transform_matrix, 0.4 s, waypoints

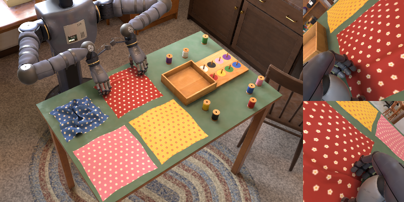R 463 -30 15, 0 0 -100, 100 1 0, 55, tips 15 11 124, 21 82 125, 4 81 125, -13 82 122, -28 84 109. L 444 182 14, 1 0 -100, -100 -1 -1, 54, tips 15 -12 124, 21 -82 125, 4 -81 125, -13 -82 122, -27 -84 109. Base. Camera 1565 -580 1310, -52 41 -75, 58 81 4
right matrix: -0.012 1.000 -0.001 0.463 1.000 0.012 0.000 -0.030 0.000 -0.001 -1.000 0.015; gripper: 0.055; thumb: 0.015 0.011 0.124; index: 0.021 0.082 0.125; middle: 0.004 0.081 0.125; ring: -0.013 0.082 0.122; little: -0.028 0.084 0.109
left matrix: 0.012 -1.000 0.006 0.444 -1.000 -0.012 0.001 0.182 -0.001 -0.006 -1.000 0.014; gripper: 0.054; thumb: 0.015 -0.012 0.124; index: 0.021 -0.082 0.125; middle: 0.004 -0.081 0.125; ring: -0.013 -0.082 0.122; little: -0.027 -0.084 0.109
base: 0.000 0.000 0.000

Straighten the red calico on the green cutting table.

right matrix: -0.012 1.000 -0.002 0.463 1.000 0.012 0.000 -0.030 0.000 -0.002 -1.000 0.011; gripper: 0.052; thumb: 0.015 0.016 0.124; index: 0.021 0.080 0.125; ring: -0.013 0.077 0.122; little: -0.028 0.079 0.109
left matrix: 0.012 -1.000 -0.005 0.443 -1.000 -0.012 -0.001 0.182 0.001 0.005 -1.000 0.011; gripper: 0.052; thumb: 0.015 -0.016 0.124; index: 0.021 -0.079 0.125; middle: 0.004 -0.081 0.126; ring: -0.013 -0.078 0.122; little: -0.027 -0.079 0.109
